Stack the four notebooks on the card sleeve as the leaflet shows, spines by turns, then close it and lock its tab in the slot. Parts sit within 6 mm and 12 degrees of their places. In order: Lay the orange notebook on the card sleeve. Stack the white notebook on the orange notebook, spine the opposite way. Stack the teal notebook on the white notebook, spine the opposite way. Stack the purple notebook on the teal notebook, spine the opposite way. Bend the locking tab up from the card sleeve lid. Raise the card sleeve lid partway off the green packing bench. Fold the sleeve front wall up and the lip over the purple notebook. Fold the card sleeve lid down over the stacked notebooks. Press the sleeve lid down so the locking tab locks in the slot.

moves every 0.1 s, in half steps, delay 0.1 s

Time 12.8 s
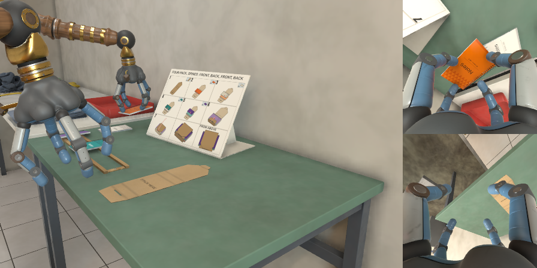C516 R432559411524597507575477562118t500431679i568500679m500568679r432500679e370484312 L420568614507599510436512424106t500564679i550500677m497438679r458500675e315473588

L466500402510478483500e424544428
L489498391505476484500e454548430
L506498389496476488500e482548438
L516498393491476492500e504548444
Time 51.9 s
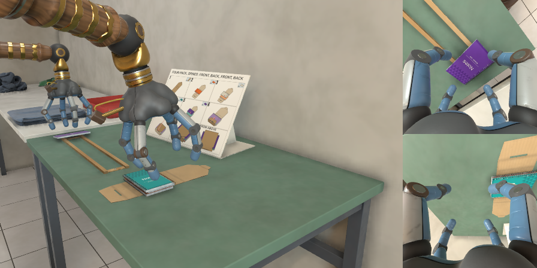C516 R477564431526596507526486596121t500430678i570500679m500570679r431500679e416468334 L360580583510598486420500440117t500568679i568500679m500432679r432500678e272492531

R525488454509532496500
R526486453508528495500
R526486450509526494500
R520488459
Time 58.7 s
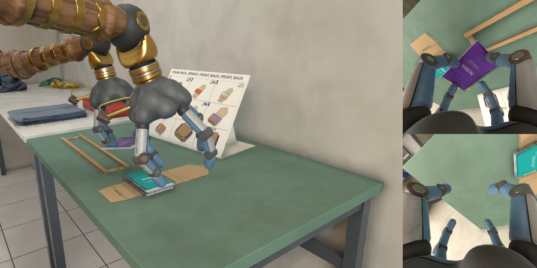C516 R487559413533594506556476580121t500430678i570500679m500570679r431500679e407470325 L441568486521598496422519560106t500563679i545500675m500437679r455500675e327514519

L554504434505522519500
L554506434505522519500
R496498502 L552512438507520516500
L549522443505516510500
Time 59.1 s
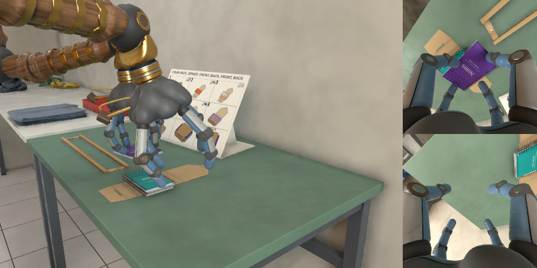C516 R487559413533594506556476580121t500430678i570500679m500570679r431500679e407470325 L452570473507600497431507572106t500563679i545500675m500437679r455500675e349514496

L535530458502512504500
L516530482
L501522498
hold
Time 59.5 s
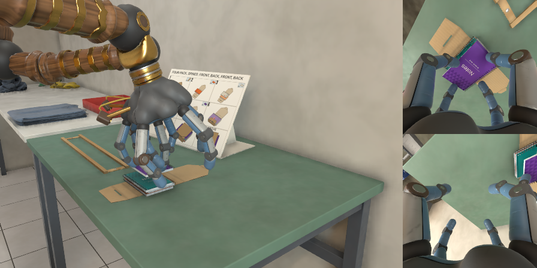C516 R487559413532594506556476579121t500430678i570500679m500570679r431500679e407470325 L462576461499600500440500580106t500563679i545500675m500437679r455500675e360510485

hold
hold
hold
L499500502
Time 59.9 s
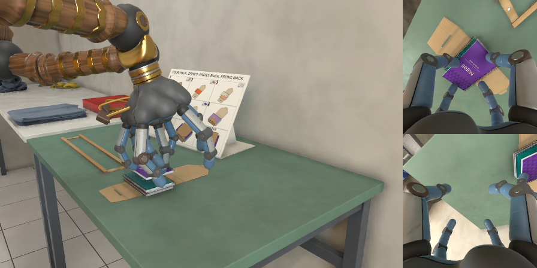C516 R487559413533594506556476580121t500430678i570500679m500570679r431500679e407470325 L462577461500600500440500580106t500563679i545500675m500437679r455500675e359511485

L499502502
L500514504
L500528507
L499528506
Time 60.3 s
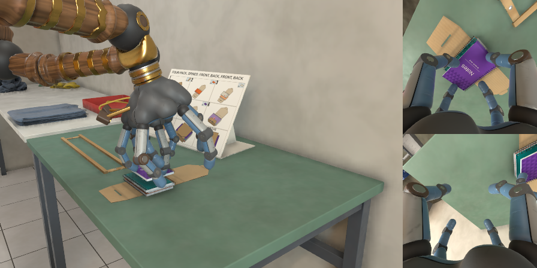C516 R487559413533594506556476579121t500430678i570500679m500570679r431500679e407470325 L462579461500600500440500580106t500563679i545500675m500437679r455500675e360511485

L498518503500500500500
Lt500492499i506500502m500513498r494500502
Lt500501500i516500503m500502500r483500503
Lt500506500i522500503m500494500r477500503
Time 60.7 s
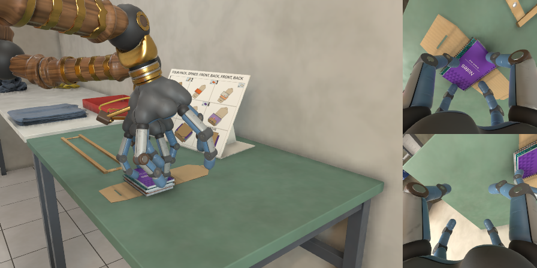C516 R487559413533594506556476580121t500430678i570500679m500570679r431500679e407470325 L462584462500600500440500580106t500563679i545500675m500437679r455500675e360511485

Lt500507500i518500502m500493500r481500502
Lm500493500
Lr496500500
hold
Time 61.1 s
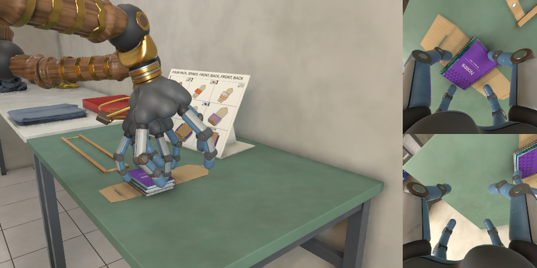C516 R487559413533594506556476580121t500430678i570500679m500570679r431500679e407470325 L462584462500600500440500580118t500569679i568500679m500431679r431500679e360511485

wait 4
L498498503
hold
L498500503
hold
hold
L497474501
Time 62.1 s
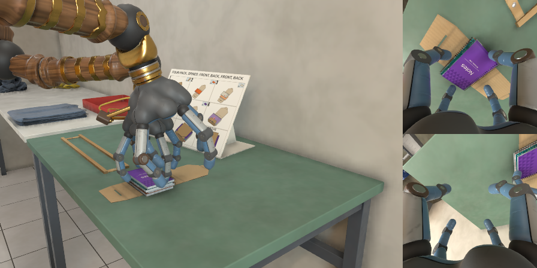C516 R487559413533594506556476580121t500430678i570500679m500570679r431500679e407470325 L462584462500600500439500580120t500570679i569500679m500430679r430500679e360511486

L497450501
L496444502
L498450503
L499470502
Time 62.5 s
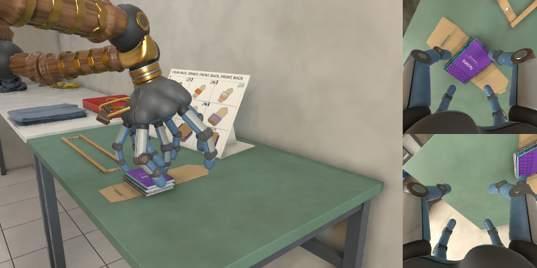C516 R487559413533594506556476580121t500430678i570500679m500570679r431500679e407470325 L462577462500600500439500580120t500570679i569500679m500430679r430500679e359511486

hold
hold
hold
hold
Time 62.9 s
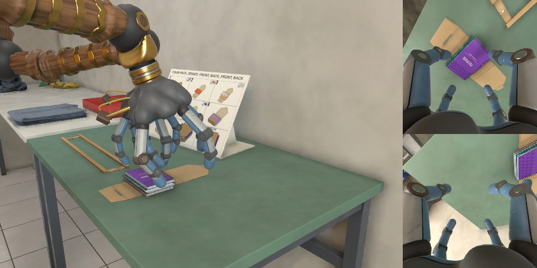C516 R487559413533594506556476580121t500430678i570500679m500570679r431500679e407470325 L462572462500600500439500580120t500570679i569500679m500430679r430500679e360511485

Lt500495502i499500501m500502501r502500501
Lt500472505i494499505m500510506r510499506
Lt500445502i478497509m500524510r523498510
Lt500425489i470496509m499531509r531497509
Lt500430476i470496505m499530504r530497504
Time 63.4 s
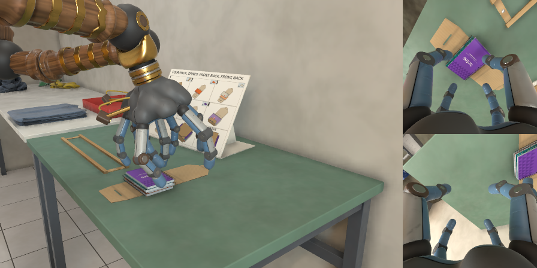C516 R487559413533594506556476580121t500430678i570500679m500570679r431500679e407470325 L462572462500600500439500580098t500553683i567499682m500435683r435500683e360510485

hold
Lt500480485i490499500r511499499
Lt500495496i495500499m500505499r506500498
Lt500500499i490502490m500507491r515501488
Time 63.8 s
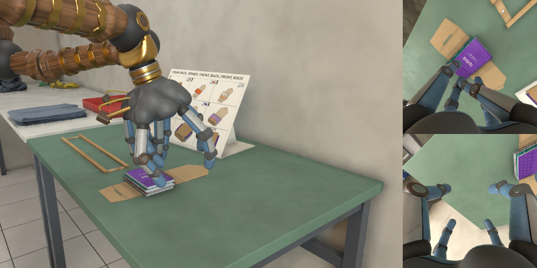C516 R487559413533594506556476580121t500430678i570500679m500570679r431500679e407470325 L462572462500600500439500580000t500474662i536495690m499466690r467496689e360510485

Lt500515511i488504470m501508472r505503471
Lt500522515i499504451m501501452r494503452
Lt500519513i511503454m501495451r486502460
Lt500516510i515502473m501501463
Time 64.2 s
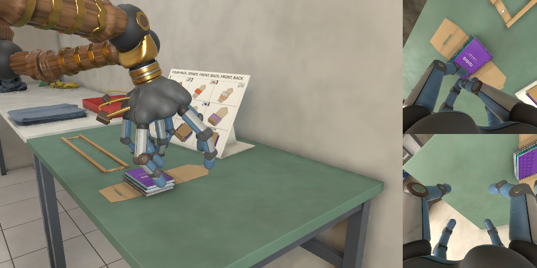C516 R487559413533594506556476580121t500430678i570500679m500570679r431500679e407470325 L462572462500600500439500580000t500475663i519498669m499468676r481498668e360510485

Lt500510505m500496487
Lm500498497r496500496
Lr498500496
Rt500506502i498500501m500498501r502500501 Lm500499499
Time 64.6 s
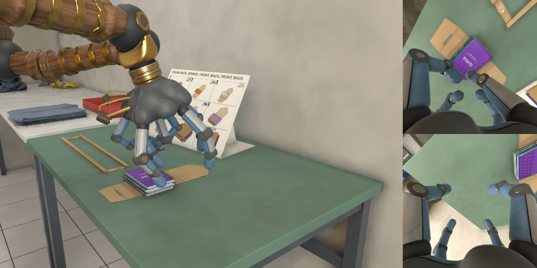C516 R487559413533594506556476580121t500430678i570500679m500570679r431500679e407470325 L462572462500600500439500580011t500497677i533500632m500467633r468500636e360511485

Rt500528506i490501506m500490506r510501506
Rt500555502i477503510m499476510r523502510
Rt500574489i469505509m499469509r531503509
Rt500569476i470504504m499470504r529503504
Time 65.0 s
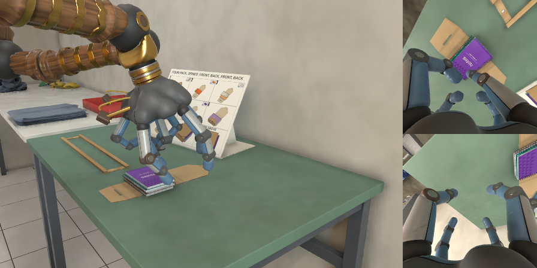C516 R487559413533594506556476580084t500458685i562501685m500562685r438501685e407470325 L462572462500600500439500580015t500500678i534500632m500466632r466500632e360510485

hold
hold
Rt500504497i495500499m500495499r505500499
Rt500495504i494498491m500493491r513498489
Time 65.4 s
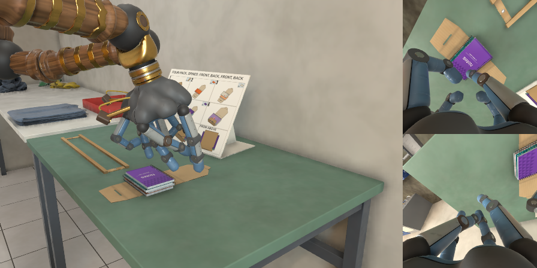C516 R487559413533594506556476580000t500526662i533505689m499534690r466504689e407470325 L462572462500600500439500580015t500500678i534500632m500466632r466500632e360510485

Rt500487510i494496471m501493472r506497471
Rt500482512i503496452m501499452r501497452
Ri510497458m501505451r488498456
Rt500479513m501498462r487499474
